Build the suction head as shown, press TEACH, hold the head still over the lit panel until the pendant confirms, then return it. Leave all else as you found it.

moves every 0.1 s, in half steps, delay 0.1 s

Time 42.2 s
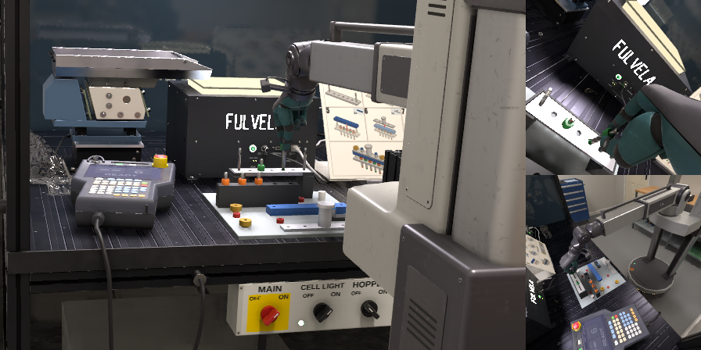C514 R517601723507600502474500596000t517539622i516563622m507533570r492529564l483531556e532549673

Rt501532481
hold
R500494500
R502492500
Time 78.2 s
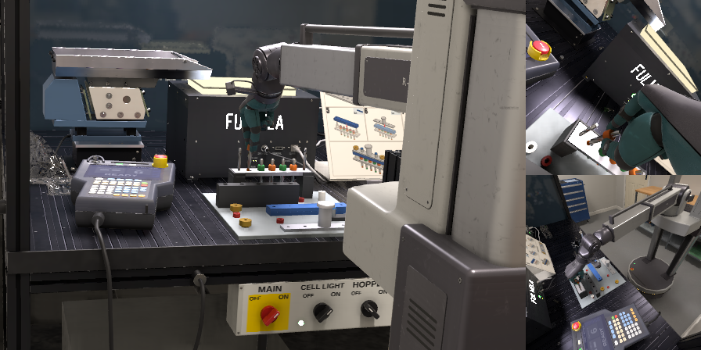C514 R498602717505600506472495596000t515537622i515561622m507533570r492529564l483531556e518550666

R502498502t505525488
R502492502
R502488500t504526487i505475491
Rt503527486i505474490
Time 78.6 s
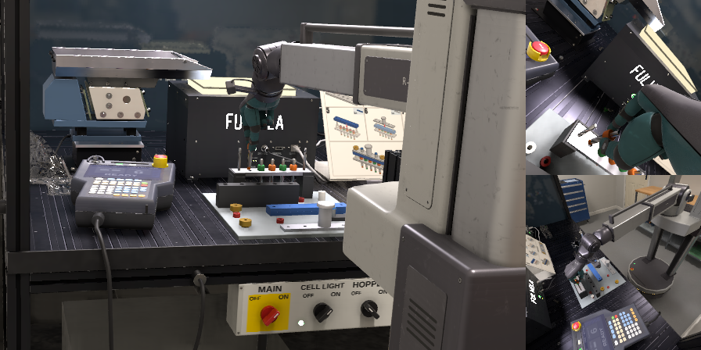C514 R498601717505600506472495596000t517537622i516561622m507533570r492529564l483531556e518550666

Ri505473490
Rt503528486
Ri505472489
Rt503529485i506470488
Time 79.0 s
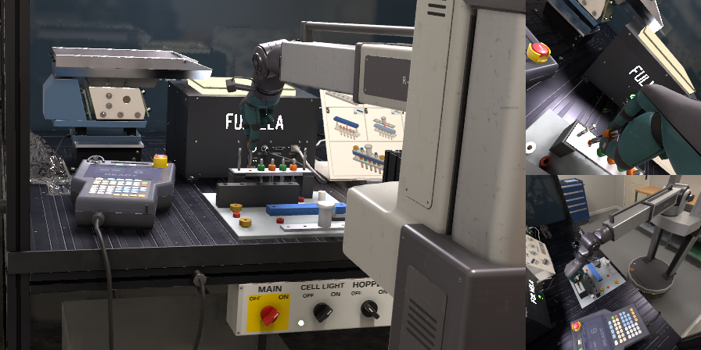C514 R498600717505600506472495596000t517537622i516562622m507533570r492529564l483531556e518549666

R504502503
R506504503t503530484i506469487
Ri506468487
R502504500t503531483i506468486
